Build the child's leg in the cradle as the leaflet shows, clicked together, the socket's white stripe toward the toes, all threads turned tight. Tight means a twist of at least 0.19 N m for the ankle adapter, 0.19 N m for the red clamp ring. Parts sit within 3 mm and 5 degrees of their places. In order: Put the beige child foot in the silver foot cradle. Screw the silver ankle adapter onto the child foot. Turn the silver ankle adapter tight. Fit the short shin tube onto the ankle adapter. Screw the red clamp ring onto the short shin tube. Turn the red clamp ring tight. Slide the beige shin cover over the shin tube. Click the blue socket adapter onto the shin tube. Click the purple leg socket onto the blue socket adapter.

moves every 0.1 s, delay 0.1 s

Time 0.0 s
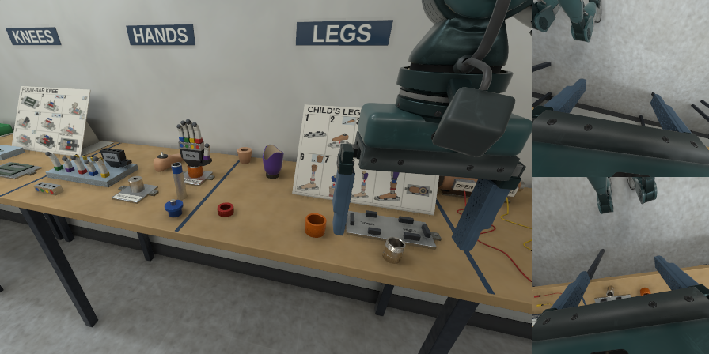C528 R533544301500600501402500518110e600502269 L404556296500600501402500519110e371519231

hold
R500498500 L500498500
R500493500e500493500 L500493500e500493500
R500485500e500484500 L500486500e500484500
R500479500e500479500 L500479500e500479500
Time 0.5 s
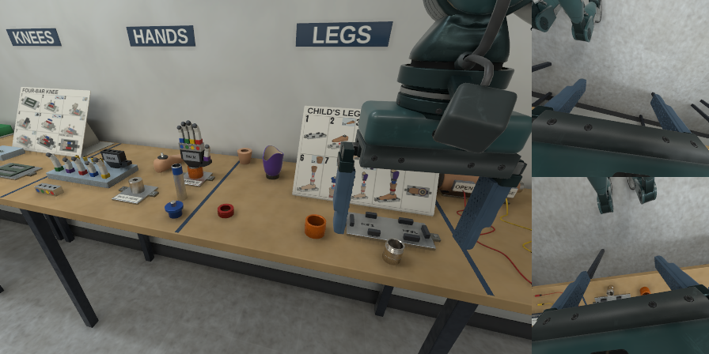C528 R533544301500600501402500518110e600503269 L404555296500600501402500519110e371520231

R500475500e499478500 L500475500e500479501
R500476500e499479500 L500476500e500479501
R500479500e500480500 L500479500e500480500
R500481500e500480500 L500480500e500480500
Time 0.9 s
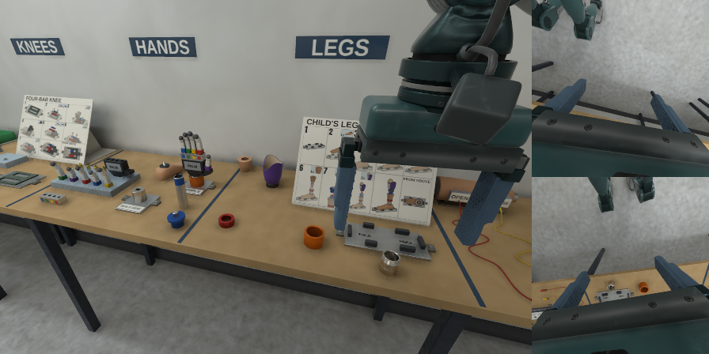C528 R533543301500600501402500518110e600503269 L404554296500600501402500519110e371520231

R500480500e500480500 L500479500e500480500
R500480500e500480500 L500480500e500480500
R500480500e500480500 L500481500e500480500
R500480500e500480500 L500480500e500480500
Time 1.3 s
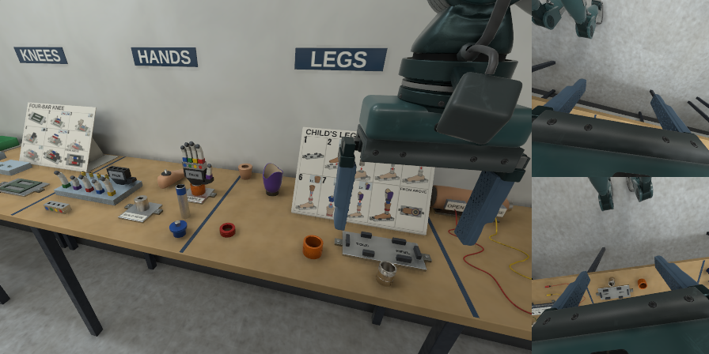C528 R533542301500600501402500518110e600503269 L404554296500600501402500519110e371520231

R500481500e500480500 L500481500e500480500
R500482500e500481500 L500483500e500480499
R500487500e501483501 L500487500e500482499
R500494500e501490501 L500493500e500489499
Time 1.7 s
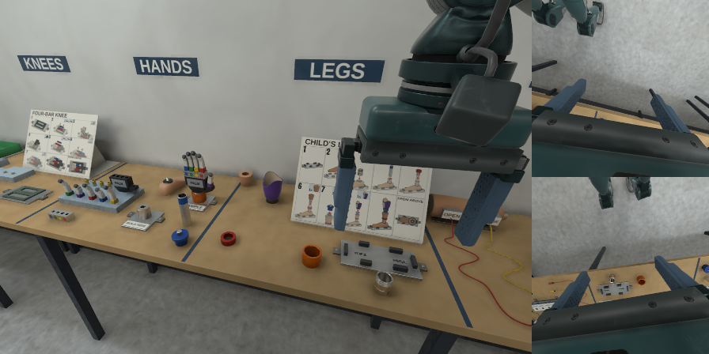C528 R533543301500600501402500518110e600503269 L404554296500600501402500519110e372520231

hold
hold
R500499500
hold
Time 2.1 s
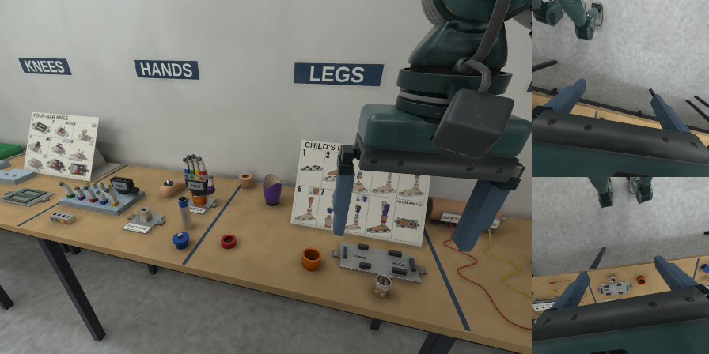C528 R533544301500600501402500518110e600502269 L404556296500600501402500519110e371519231

hold
L500500500
L501502502500499499500
L502505504500499497500e496509506
L503509506500498495500e493517508
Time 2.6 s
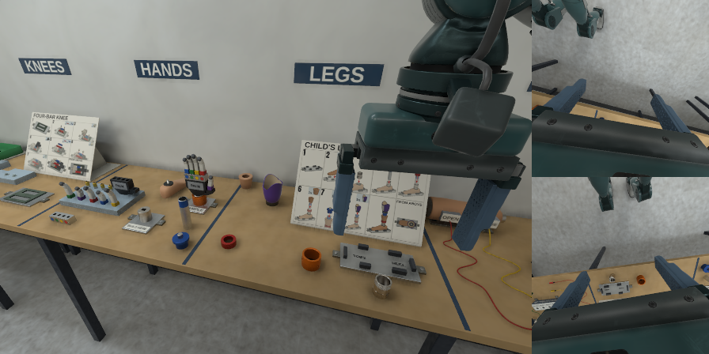C528 R533544301500600501402500518110e600502269 L404556297501600501402501518110e371519231

L505512509500497493500e492522511
L508514512500498492500e492524515
L512515514499498492500e492527521
L516516517499499492500e494528527
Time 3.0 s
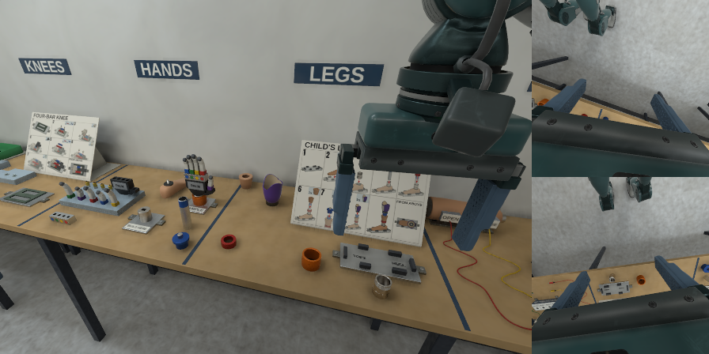C528 R533544301500600501402500518110e600502269 L407562301512599501402512515110e368528236

L520516520498500493500e496526532
L524514521498500494500e498525536
L527511522498501496500e502519539
L529508522498502499500
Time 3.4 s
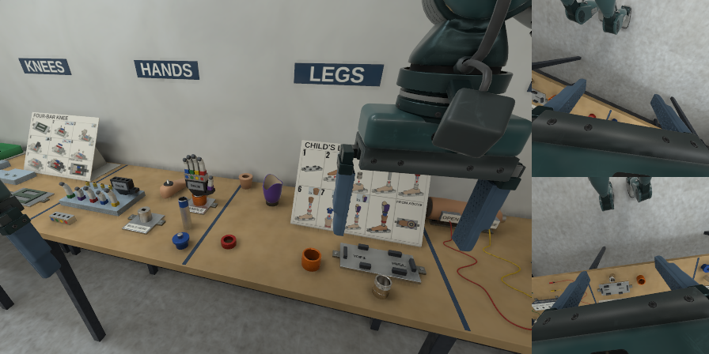C528 R533544301500600501402500518110e600502269 L417568310523597498404523514110e366540250

L530506521499503502500
Re500499500 L530504520500503504500e512499541
L528501518500502505500e514492537
L527497518501502507500e516484536
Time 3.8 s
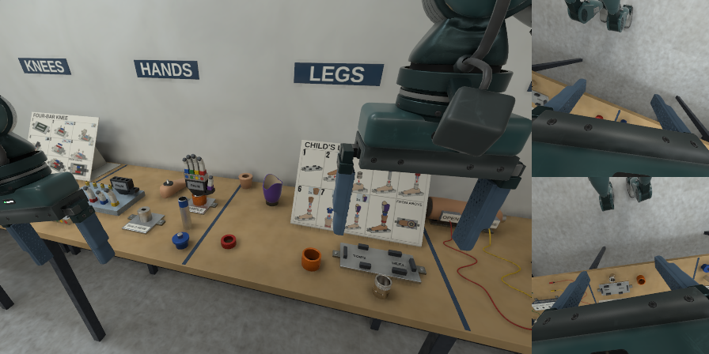C528 R533544301500600501402500518110e600502269 L429571319520598495404520517110e370544268

L522497516502502509500e516483531
L516496512503501509500e514483523
L512496510503500508500e513486519
L509495508502500506500e511487514
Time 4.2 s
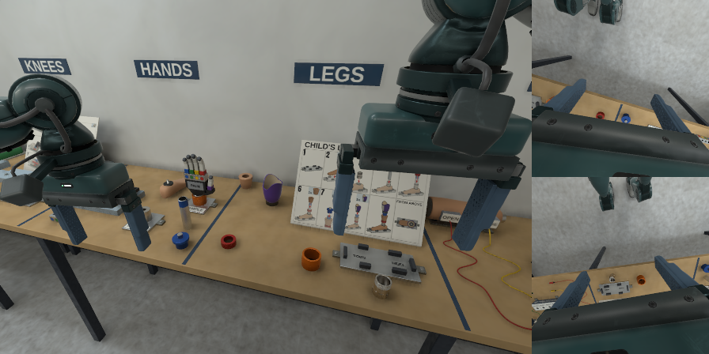C528 R533544301500600501402500518110e600502269 L439569325506600498402507519110e377536282

L506496506502500505500e508488509
L504498503502500503500e505492505
L502499501
hold
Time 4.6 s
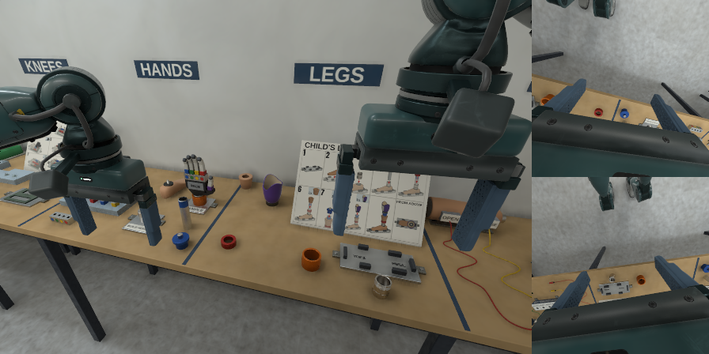C528 R533544301500600501402500518110e600502269 L441568328500600500402500519110e381532287

hold
R502502500500499500476
R510512497500496500500
R520524495500492500460
R529534493499488500466
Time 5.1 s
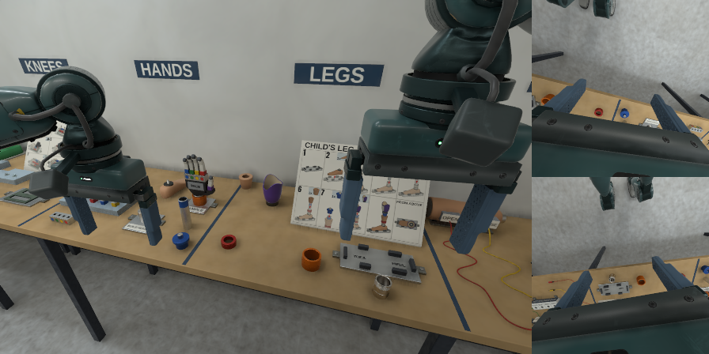C528 R535547301500600501401500515098e602504269 L441568328500600500402500519110e381532287

R532539492499486500500
R527533493500488500500e524523486
R519523495500491500500e516514488
R509512498
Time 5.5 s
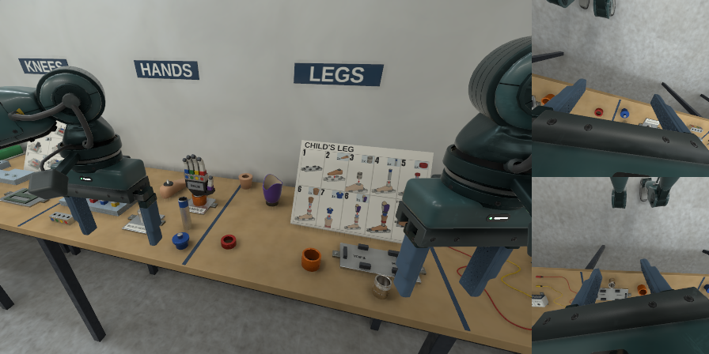C528 R547562298500600500400500497064e614515264 L441568328500600500402500520110e380532287

hold
R500500500
hold
L500500500
B505502499
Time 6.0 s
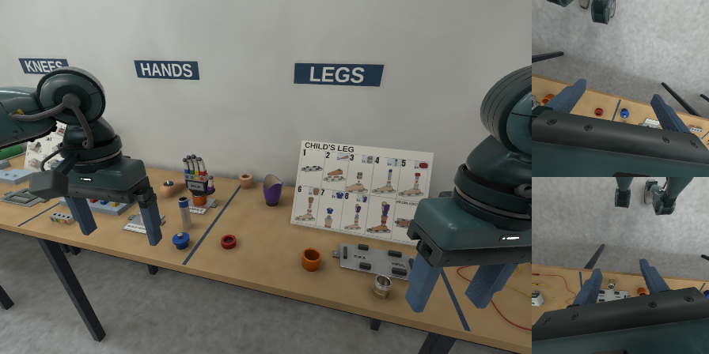C528 R550565297500600500400500493064e616517262 L441568328500600500402500520110e381532287

B513504498
B522507498
B530510497
B538513496
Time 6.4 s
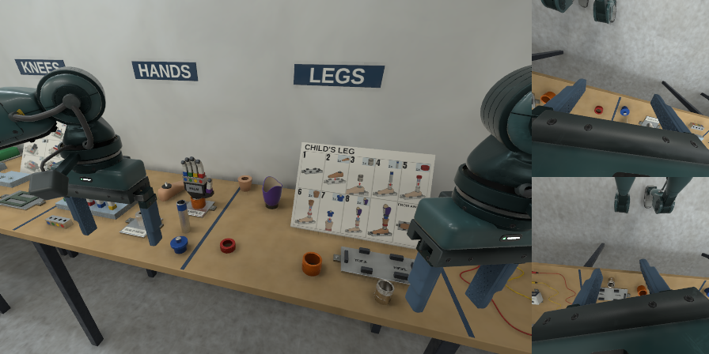C528 R550565297500600500400500493064e616517263 L441568328500600500402500520110e380532287

B545515494
B551517494
R500500501 B556519493
B560520493
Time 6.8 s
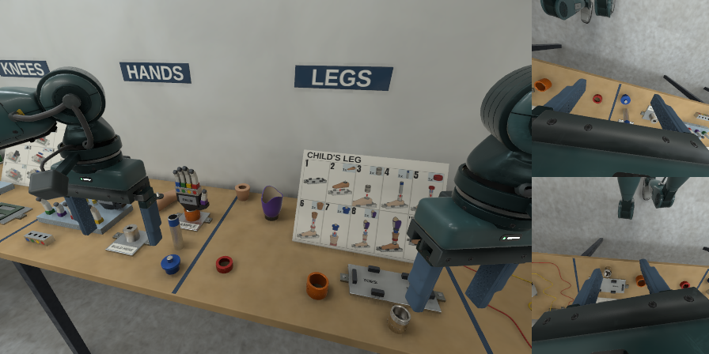C528 R550565297500600500400500493064e616517263 L441568328500600500402500519110e380532287

B563520493
B563520493
B563521492
R500500499500499500500 B562521492
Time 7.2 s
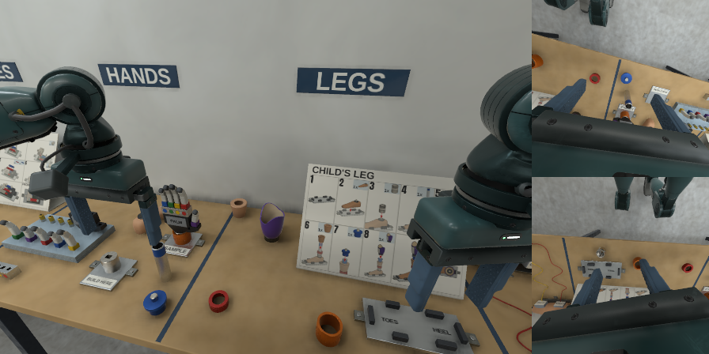C528 R550565297500600500400500493064e616517262 L441568328500600500402500519110e381532287

B559519493
B555518494
B550517494
B544515495
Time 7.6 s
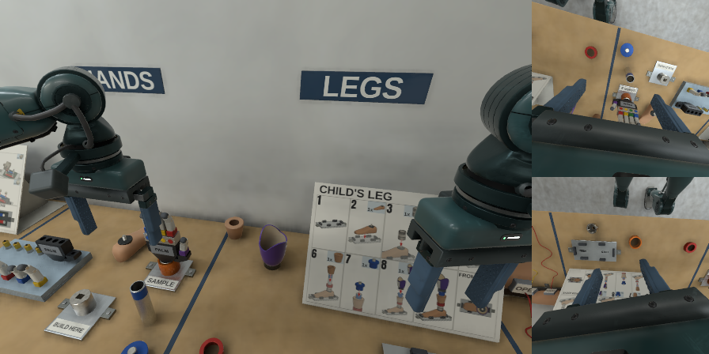C528 R550565297500600500400500492064e616517262 L441568328500600500402500520110e381532287

B537512496
B530509496
B521507497
B512504499
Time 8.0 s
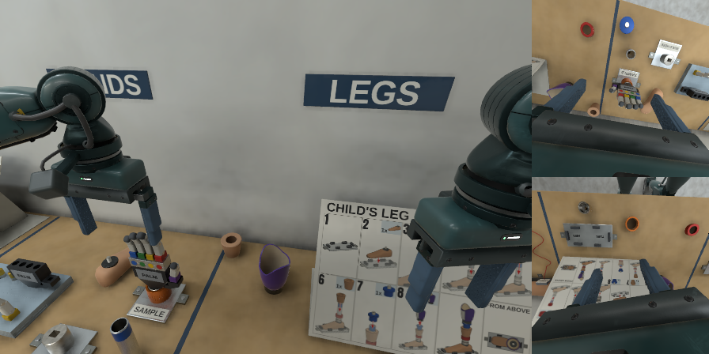C528 R550565297500600500400500492064e616517262 L441568328500600500402500520110e381532287

hold
hold
hold
hold
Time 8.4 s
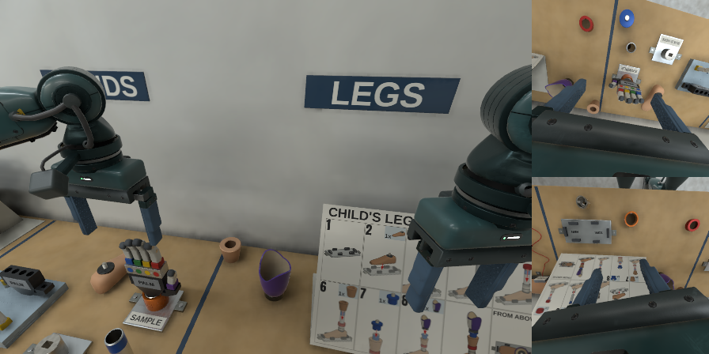C528 R550565297500600500400500492064e616517262 L441568328500600500402500520110e381532287

R500500501
hold
hold
L493492506500487500496
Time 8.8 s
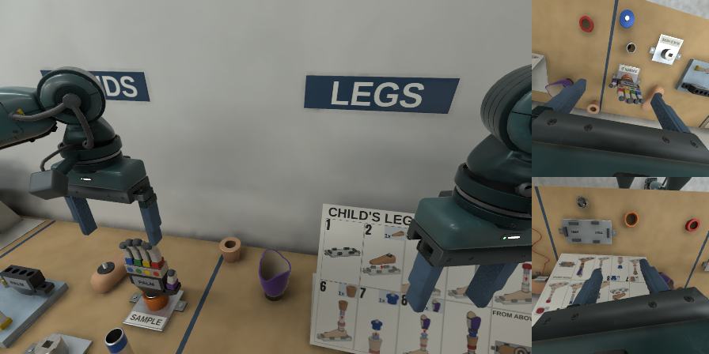C528 R550565297500600500400500492064e616517262 L441568328500600500402500520110e381532287

L485487513500473501490
L475494522500462501500
L466505529501455500494
L462514532501452500500
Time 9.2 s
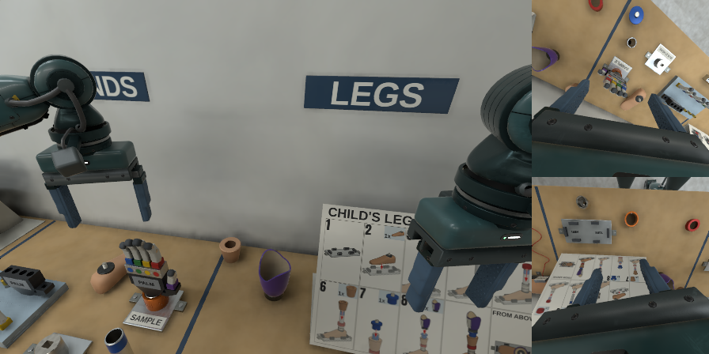C528 R550565297500600500400500492064e616517262 L433565335500600500403500474096e380532287

L463519532500451501493e498504498
L464522531501450501500e499502499
L465524531501450501494
L466528529501450501500
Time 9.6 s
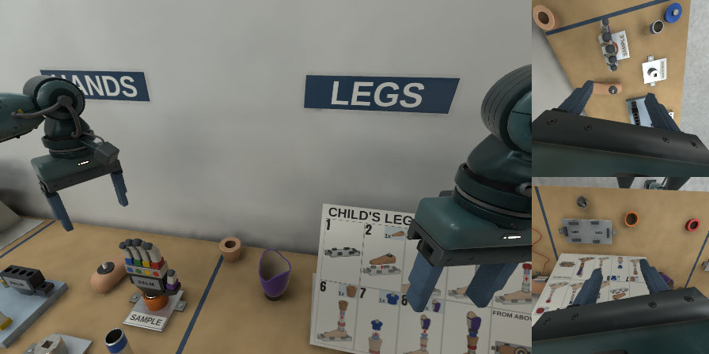C528 R550565297500600500400500492064e616517262 L416574349500600500448500414083e379534285

L468532527501450501500
L472536525501451501500
L476540522501451501500
L480544518501450501500
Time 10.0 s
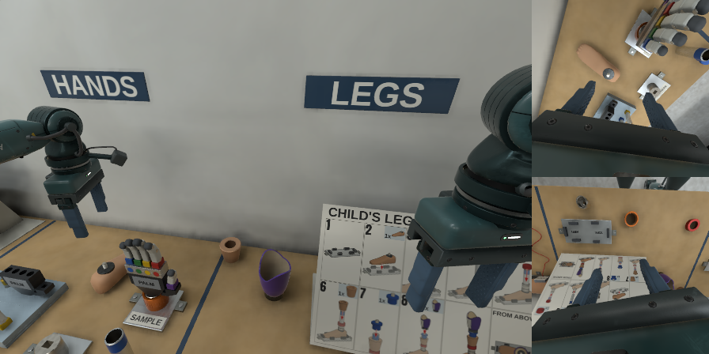C528 R550565297500600500400500492064e616517262 L403589361500600499522499403081e381537289

L484547515502450501500e506510509
L488548511502452501500e506509508
L493546507501455501500
L497538504501464501500
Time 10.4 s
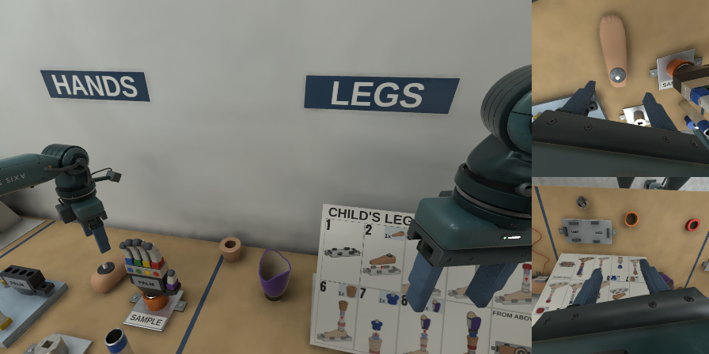C528 R550565297500600500400500492064e616517262 L396609367500600499583500445081e384542293

L499526502501476500500
L500513500501488500500
L500504500501496500500
L500500500
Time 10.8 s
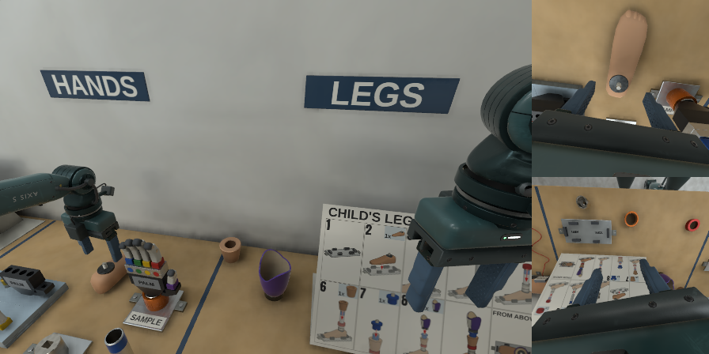C528 R550565297500600500400500492064e616517262 L396619367500600500596500473081e385546295

hold
L500501500
L500511503499503500500
L501522506499504500500
L501530505500503501500
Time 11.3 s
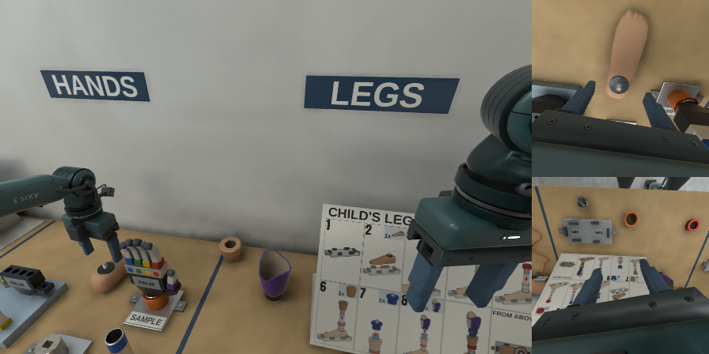C528 R550565297500600500400500492064e616517263 L395621368500600500596500472081e386547296

L500532502
L500528501
L500521500
L500511500
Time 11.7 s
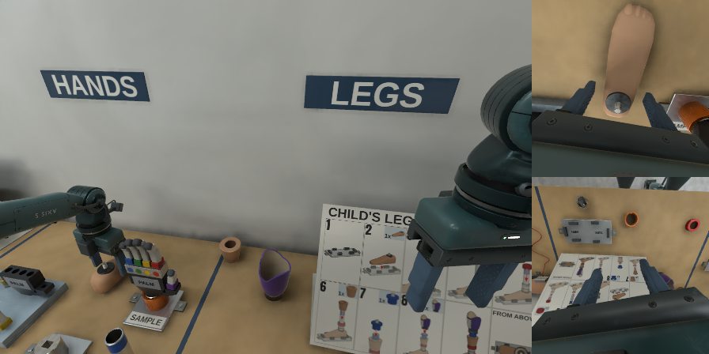C528 R550565297500600500400500492064e616517262 L396634369499600499595500470081e390553299

hold
hold
L500500500500500500460
L500500500500500500460
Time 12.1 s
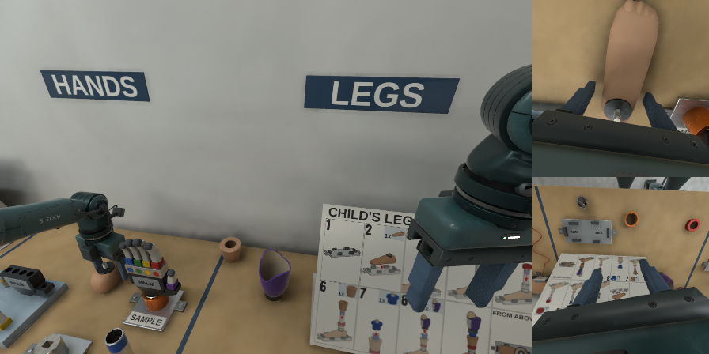C528 R550565297500600500400500492064e616517262 L396637369499600500595500469081e391554300

L500500500500500500460
L500500500500500500460
L500500500500500500460
L500500500500500500490
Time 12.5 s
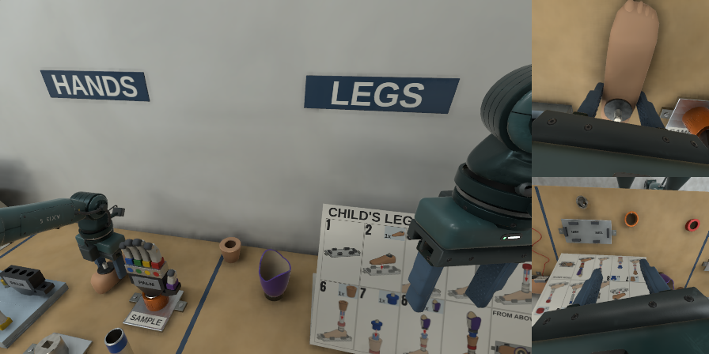C528 R550565297500600500400500492064e616517262 L396637369499600500595500469054e391554300

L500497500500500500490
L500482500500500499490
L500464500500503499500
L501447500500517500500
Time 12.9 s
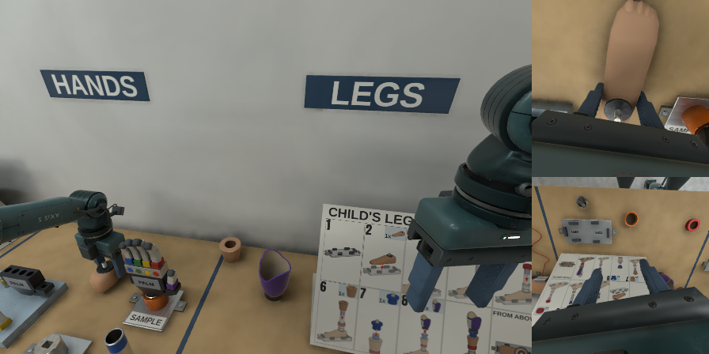C528 R550565297500600500400500492064e616517262 L396634369500600499595500469054e390553299

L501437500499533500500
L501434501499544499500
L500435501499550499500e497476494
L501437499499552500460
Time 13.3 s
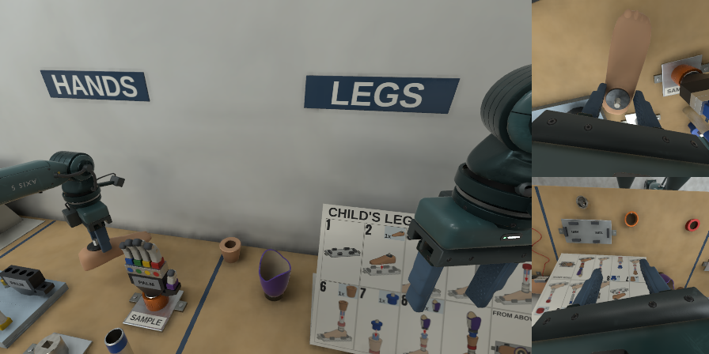C528 R550565297500600500400500492064e616517262 L396608369500600500573500431044e386544295

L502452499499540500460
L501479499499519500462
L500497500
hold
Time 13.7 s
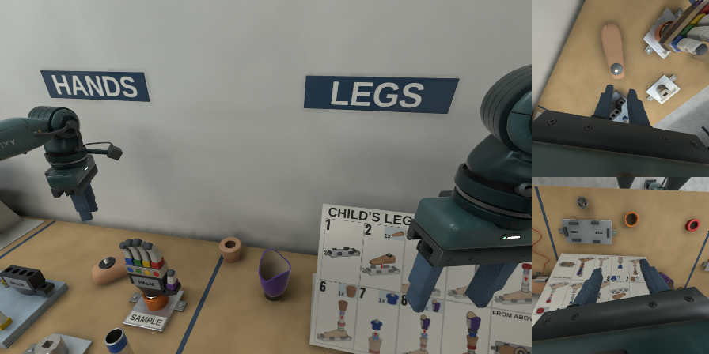C528 R550565297500600500400500492064e616517262 L396588369500600500524500403020e386537295

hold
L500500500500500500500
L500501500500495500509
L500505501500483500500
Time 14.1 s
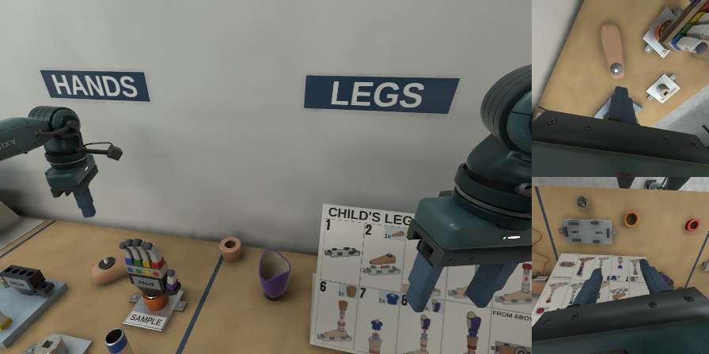C528 R550565297500600500400500492064e616517262 L396588369500600500524500403000e386537295

L500510501501470500521
L500513502501459501500
L500515502501452501522
L500516502501449500500
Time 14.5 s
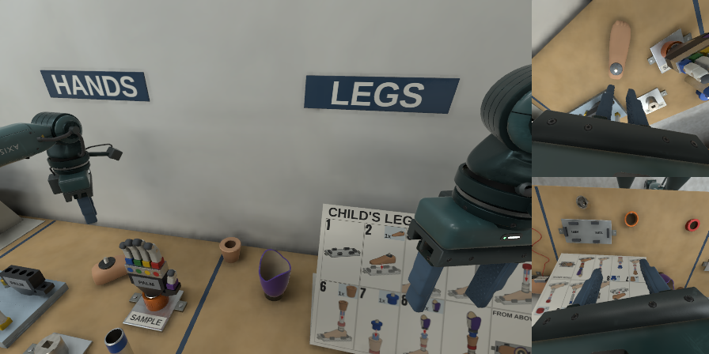C528 R550565297500600500400500492064e616517262 L396592369500600500562500421024e386538295

L500516501501448500520
L500515502501448500500e502501503
L500515502501449501520
L500515502501449501500
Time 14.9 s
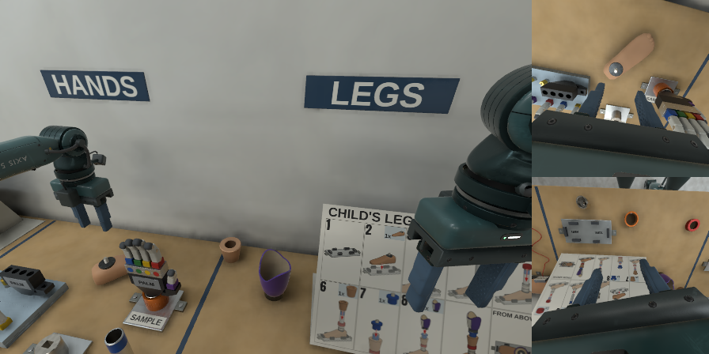C528 R550565297500600500400500492064e616517262 L396599370500600500599500489053e386540296

L500516502501448500518
L500516502501448500500
L500516502500449500500
L500515502500449500500
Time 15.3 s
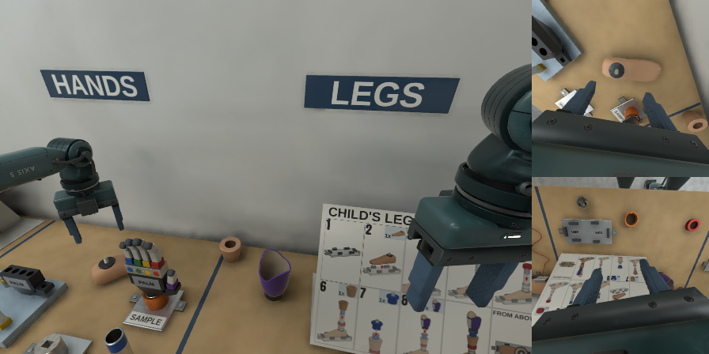C528 R550565297500600500400500492064e616517262 L396606371500600500578500563080e387542297

L500515502501448501500
L500515502501448501500e503503502
L499516502501449501500e504502504
L499515502501450501500e504503505
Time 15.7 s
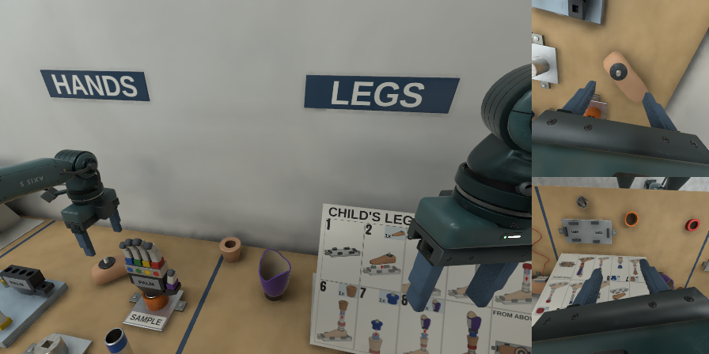C528 R550565297500600500400500492064e616517262 L396613372500600500510500600080e389544299

L500514501501455500500
L500510501501466500500
L500506501500478500500
L500503500500490500500
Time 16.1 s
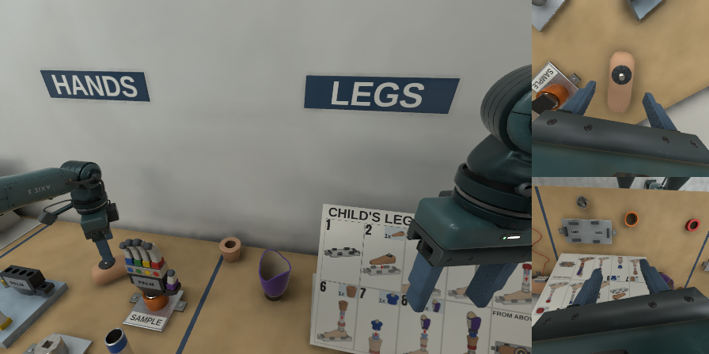C528 R550565297500600500400500492064e616517262 L396619373500600500447500585080e390546300

L500501500500497500500
hold
hold
L500511499
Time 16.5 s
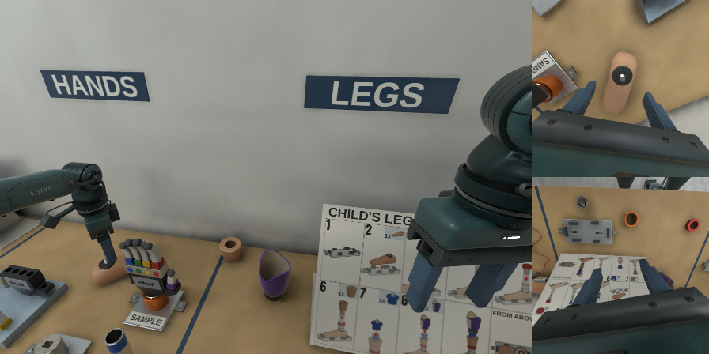C528 R550565297500600500400500492064e616517262 L396620373500600500439500579080e390546300

L499523499
L498530500
L499531500
L499526500
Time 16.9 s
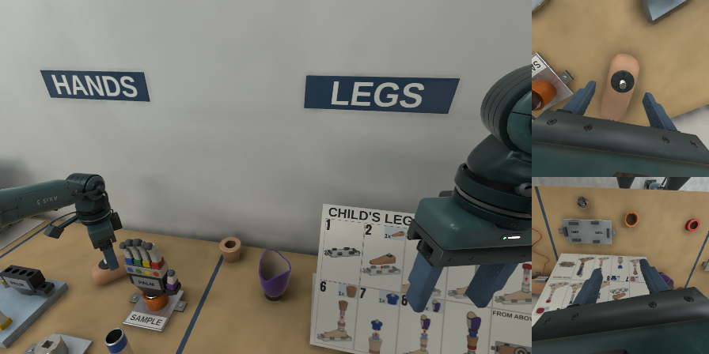C528 R550565297500600500400500492064e616517262 L396628373500600500439500579080e392550301

L499519500
L500511500
hold
hold
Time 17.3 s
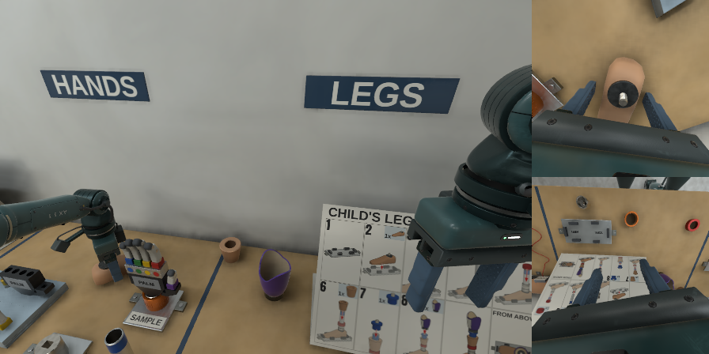C528 R550565297500600500400500492064e616517262 L395637372500600500439500579080e394554303

hold
L500499500500499500460
L500500500500499500460
L500500500500500500460
L500500500500500500460
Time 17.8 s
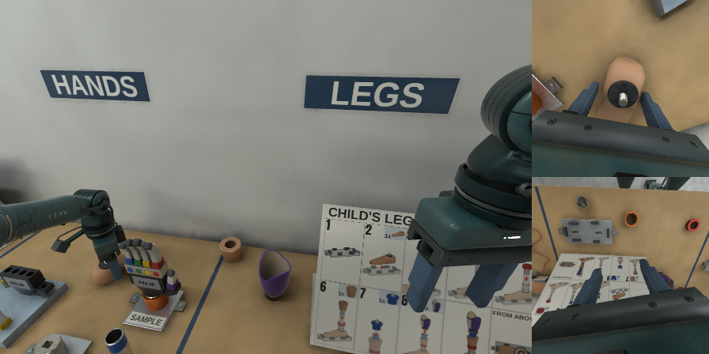C528 R550565297500600500400500492064e616517262 L395637373500600500438500578067e394554303

L500500500500500500460
L500500500500500500490
L500491500500500500490
L500476500500500500490
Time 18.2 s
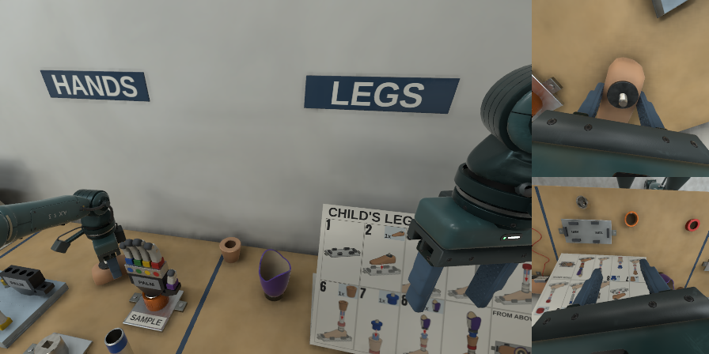C528 R550565297500600500400500492064e616517262 L395637373500600500438500579054e394554303

L500459500
L500445500
L500438500
L500436500e494475494
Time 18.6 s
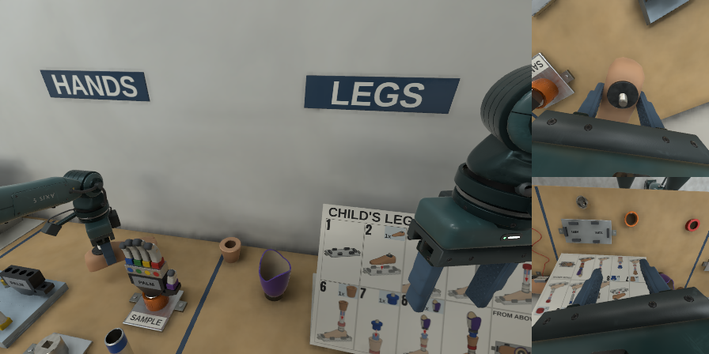C528 R550565297500600500400500492064e616517262 L395621372500600500438500579054e390547300

L501438500500505500500e497475495
L502442500499514500500e501478497
L503447499499526500500
L504453498499539499500
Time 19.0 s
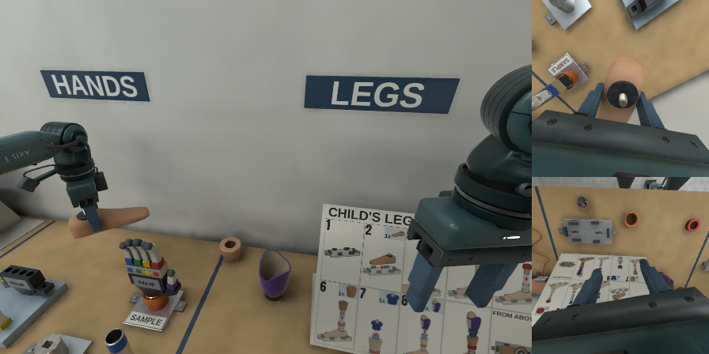C528 R550565297500600500400500492064e616517262 L395594372500600500447500585053e388536297

L506457497500546499500
L508459496500548500500
L512460493499549500500
L516462491499549500500
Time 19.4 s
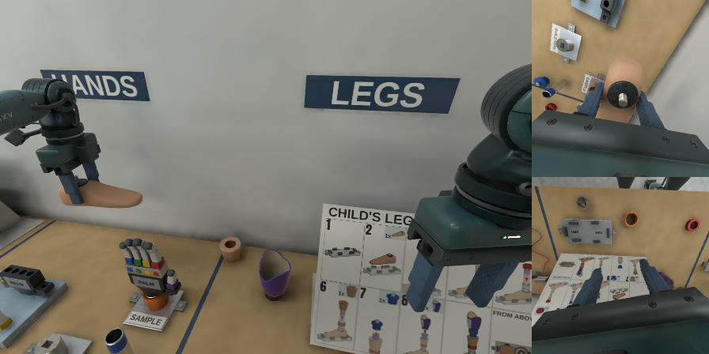C528 R550565297500600500400500492064e616517262 L398574371500600500510500599053e389530297

L520466488500549499500
L524470485499548499500e499489494
L528475483499548500500e499489494
L533481481499549500500
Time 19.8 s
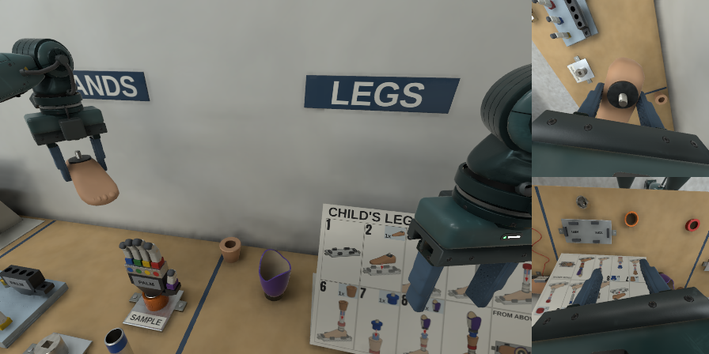C528 R550565297500600500400500492064e616517262 L406559365500600500576500565053e389525295

L535487480499549499500
L535492479499548499500
L534497479499547499500
L532505480499546499500
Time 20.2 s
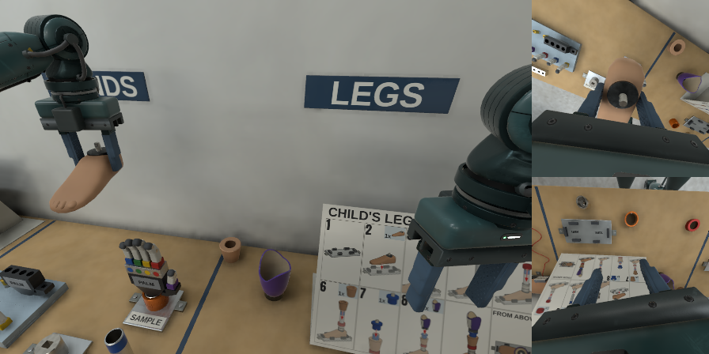C528 R550565297500600500400500492064e616517262 L421553357499600501600501496053e389523294

L525511485499539499500e498503499
L514515492499529500500e498503499
L505512497500518500500
L501506499
